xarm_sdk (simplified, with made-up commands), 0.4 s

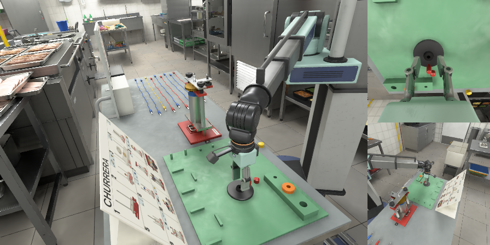R 353 728 53, 1 0 -100, 52 -85 1, 39. Base. Camera 372 1265 568, 22 -84 -49, -97 -20 -9
arm.set_servo_cartesian([353.2, 727.8, 52.7, 179.7, -0.2, 31.2])
arm.set_gripper_position(349)
base.move(0.0, 0.0, 0.0)

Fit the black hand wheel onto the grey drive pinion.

arm.set_servo_cartesian([353.1, 728.1, 33.0, 179.7, -0.2, 31.3])
